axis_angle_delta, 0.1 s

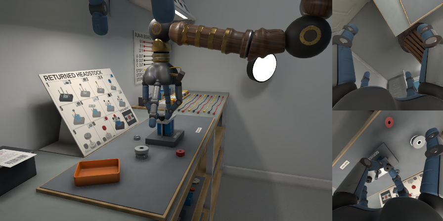R 541 -342 123, -1 0 -100, 100 -6 -1, 17, tips 0 -19 178, 126 0 172, 0 18 178, -126 0 172. L 558 206 368, 0 0 -100, 0 -100 0, 195, tips 0 110 179, 110 0 179, 0 -110 179, -110 0 179. Base. Camera 412 435 322, 14 -96 -23, -99 -15 0

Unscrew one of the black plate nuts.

right position: 0.0 0.0 0.0; rotation: 0.00 0.00 1.00 23.0; gripper: 0.2; thumb: 0.0 0.8 -0.5; index: -0.6 0.0 0.4; middle: 0.0 -1.4 -0.8; ring: 0.8 0.0 0.4
left position: 0.0 0.0 0.0; rotation: -0.09 0.99 -0.14 0.1
base: 0.0 0.0 0.0
